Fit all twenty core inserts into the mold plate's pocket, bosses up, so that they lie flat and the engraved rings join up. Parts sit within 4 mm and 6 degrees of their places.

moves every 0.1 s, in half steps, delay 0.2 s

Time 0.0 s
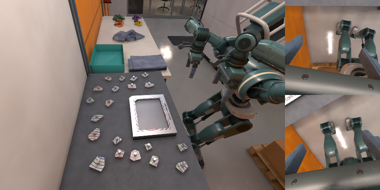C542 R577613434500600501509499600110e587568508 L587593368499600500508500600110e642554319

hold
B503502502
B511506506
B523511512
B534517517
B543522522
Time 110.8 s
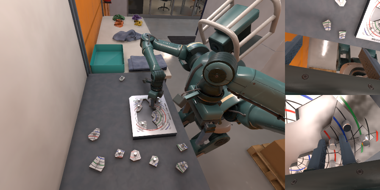C542 R527662411500600500547500588026e512590483 L545593321499600500486500599110e610554286

R489448513
R474458532
R456474553e528486564
R441488574
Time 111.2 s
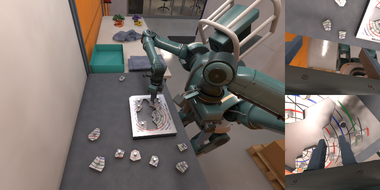C542 R525652414500600500546500589026e514585486 L545593321499600500486500599110e610554286

R428496591
R423502597
R419502599
R419502599
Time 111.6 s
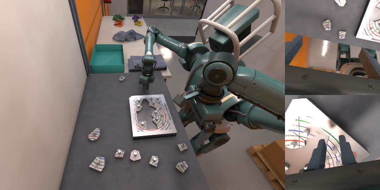C542 R512650431501600500547500588026e522585503 L545593321499600500486500599110e610554286

R421500599e541508547
R421500601e536504537
R421500599e526506526
R421500597e515508515
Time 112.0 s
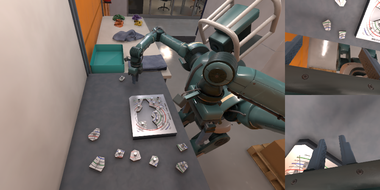C542 R494650453501600500547500588026e532589516 L545592321499600500486500599110e610554286

R421502595e509504509
R430510587
R441518572
R456528551
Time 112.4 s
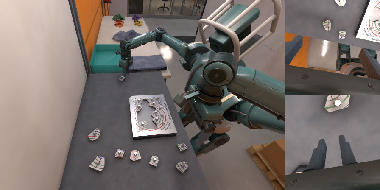C542 R477651475501600499547500588026e536590520 L545593321499600500486500599110e610554286

R474536530
R487532511
R496524502
R498512498
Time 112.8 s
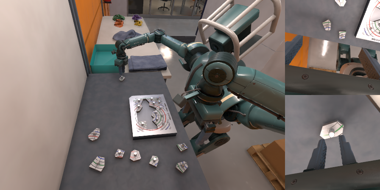C542 R469657485502600500547500588026e535593519 L545592321499600500486500599110e610554286

hold
hold
R500500500
R500502500
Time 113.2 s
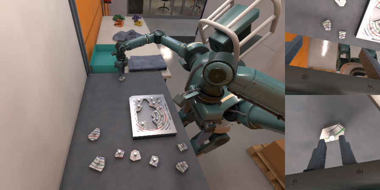C542 R469659485501600500547500589026e535594519 L545593321499600500486500599110e610554286

R500512500
R498524498
R498530498
R500530500
R500524500
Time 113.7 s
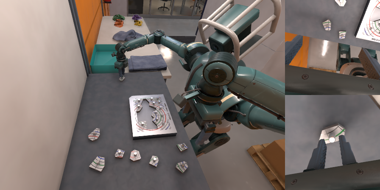C542 R469662484501600500547500589026e534595519 L545592321499600500486500599110e610554286

R500514500
hold
hold
R500500500
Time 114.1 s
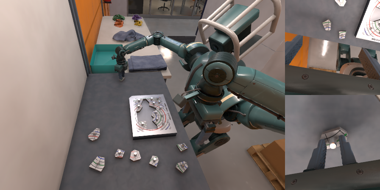C542 R469667484501600500547500589026e534597518 L545592321499600500486500599110e610554286

hold
R500500500500500500474
hold
hold
hold
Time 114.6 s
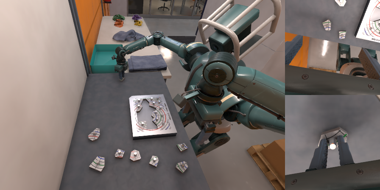C542 R469667484501600500547500589016e534597519 L545593321499600500486500599110e610554286

R500498500
R500486500
R500470500
R502448498500498502500
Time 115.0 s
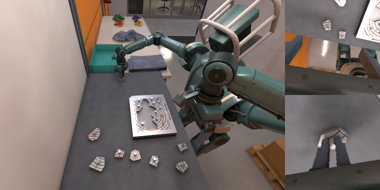C542 R469667484501600500546499589013e534597519 L545593321499600500486500599110e610554286

R507432492500496502500
R516430477500488500500
R527440458500476498500
R543458435500464500500e498478496
